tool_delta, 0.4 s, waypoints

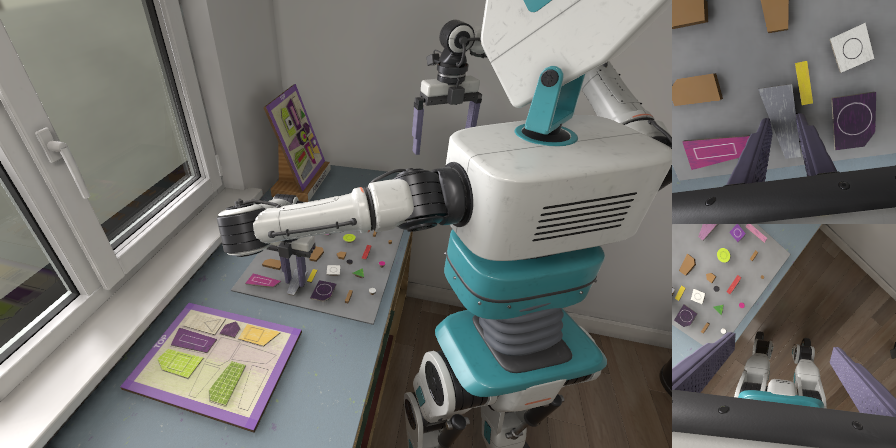R 259 439 935, 0 100 0, 98 0 20, 128. L -149 802 830, 0 100 0, 95 0 -32, 33. Base. Camera 1590, -2 59 81, 100 4 0

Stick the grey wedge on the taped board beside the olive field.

L500500492500500500496 B500500500
